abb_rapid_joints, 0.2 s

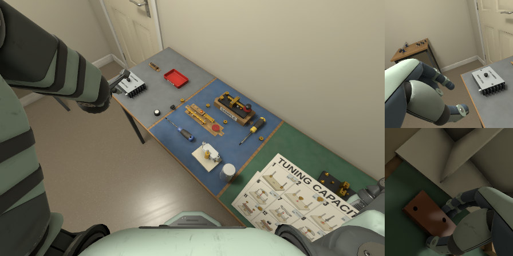R joints 75 60 -18 50 -59 -59 -142, 185 -557 12, 0 0 -100, -50 86 0, 42, tips 13 12 105, 20 64 105, 6 68 106, -8 34 55. L joints 151 -7 -1 127 20 27 70, 540 262 330, 53 -19 -83, -56 -81 -18, 18, tips 13 -18 105, 13 -61 106, 6 -37 62, -9 -34 55. Torso joints 830. Base. Head 0 58. Camera 122 -1 747, 53 0 -85, 0 -100 0
T_ROB_R: MoveAbsJ [75.5,59.9,-18.4,50.5,-59.2,-59.2,-142.0], vmax, fine, tool0;
T_ROB_R: g_MoveTo 41.5;
T_ROB_R: Set_thumb [12.8,11.9,104.7];
T_ROB_R: Set_index [19.7,64.1,105.5];
T_ROB_R: Set_middle [5.6,67.9,105.5];
T_ROB_R: Set_ring [-8.4,33.6,55.3];
T_ROB_L: MoveAbsJ [150.8,-6.5,-0.7,127.2,20.3,26.6,69.6], vmax, fine, tool0;
T_ROB_L: g_MoveTo 17.9;
T_ROB_L: Set_thumb [12.8,-18.3,104.5];
T_ROB_L: Set_index [12.6,-60.6,105.5];
T_ROB_L: Set_middle [5.5,-36.9,61.9];
T_ROB_L: Set_ring [-8.5,-33.9,55.3];
Set_torso [830.1];
Set_base [0.0,0.0,0.0];
Set_head [0.0,58.1];

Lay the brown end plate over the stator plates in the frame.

T_ROB_R: MoveAbsJ [75.2,59.9,-18.0,50.2,-58.9,-59.1,-142.1], vmax, fine, tool0;
T_ROB_R: g_MoveTo 37.9;
T_ROB_R: Set_index [19.6,64.2,105.4];
T_ROB_R: Set_middle [4.9,60.4,105.8];
T_ROB_L: MoveAbsJ [150.8,-6.6,-0.6,127.1,20.4,26.4,69.8], vmax, fine, tool0;
T_ROB_L: g_MoveTo 18.0;
T_ROB_L: Set_thumb [12.6,-18.5,104.7];
T_ROB_L: Set_index [12.3,-61.1,105.4];
T_ROB_L: Set_middle [5.5,-37.0,62.1];
T_ROB_L: Set_ring [-8.5,-33.9,55.4];
Set_head [-0.1,57.9];
